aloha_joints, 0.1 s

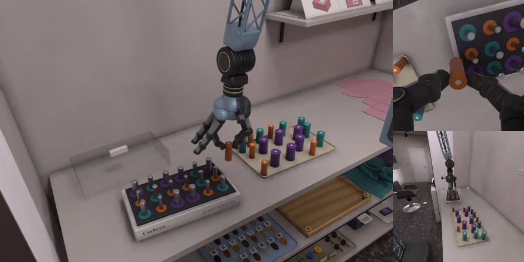R joints -14 55 0 110 15 12 -66, 640 166 201, 3 7 -100, 41 91 7, 19, tips 0 -23 175, 30 106 172, 0 19 178, -30 106 172. Torso joints 874. Camera -17 663 750, 74 -43 -52, -53 -85 -5
[-0.246, 0.965, 0.007, 1.927, 0.254, 0.213, -1.144, 0.12, 0.000, -0.023, 0.175, 0.030, 0.106, 0.172, 0.000, 0.019, 0.178, -0.030, 0.106, 0.172, 0.874]

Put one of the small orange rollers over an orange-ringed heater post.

[-0.366, 0.965, -0.025, 1.922, 0.334, 0.211, -0.997, 0.03, 0.000, -0.012, 0.171, 0.030, 0.109, 0.170, 0.000, 0.002, 0.172, -0.030, 0.109, 0.170, 0.874]
